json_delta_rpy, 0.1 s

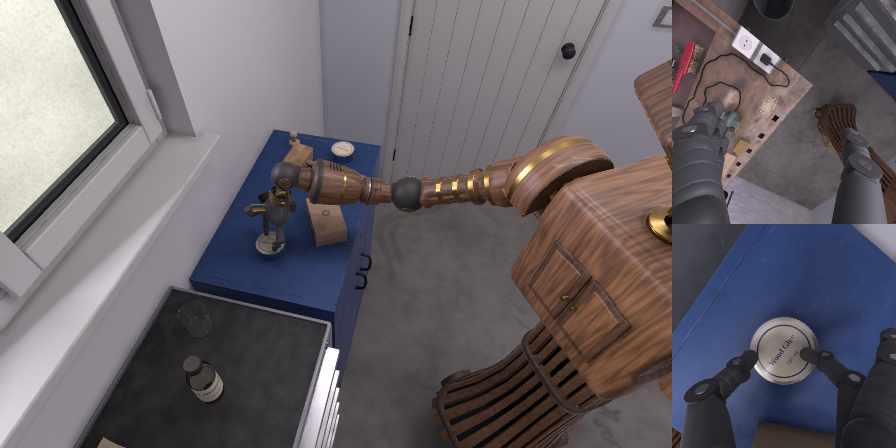R 661 -557 964, 32 5 -95, 17 -98 0, 47, tips 0 -39 145, 23 101 131, 0 26 145, -23 102 130. L 509 688 1335, 0 0 -100, 0 -100 0, 126, tips 0 76 145, 23 -74 147, 0 -74 147, -23 -74 147. Camera 704 226 1925, -20 -61 -76, -95 32 -1

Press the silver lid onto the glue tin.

{"right": {"position": {"x": 0.3, "y": -0.1, "z": -0.9}, "grip": 0.44, "thumb": {"thumb_x": 0.0, "thumb_y": 1.1, "thumb_z": -0.1}, "middle": {"middle_x": 0.0, "middle_y": 1.6, "middle_z": 0.1}}}
